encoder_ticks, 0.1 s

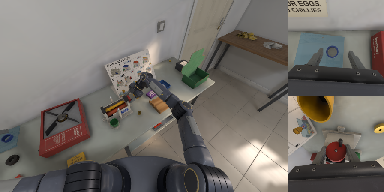R joints 7 101 93 47 99 -83 89, 585 118 889, -19 59 -79, -78 -57 -24, 55. L joints 102 55 63 52 143 -46 -37, 285 841 929, 50 28 -82, 49 -87 0, 72. Torso joints 548. Base. Camera 50 2 1557, 64 0 -77, 0 -100 0
2123,3202,3111,2581,3179,1107,3064,55,3205,2679,2766,2634,3671,1519,1622,72,548,0,0,2048

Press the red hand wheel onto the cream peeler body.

2122,3203,3110,2582,3178,1110,3066,71,3205,2679,2766,2635,3671,1519,1622,72,548,0,0,2048
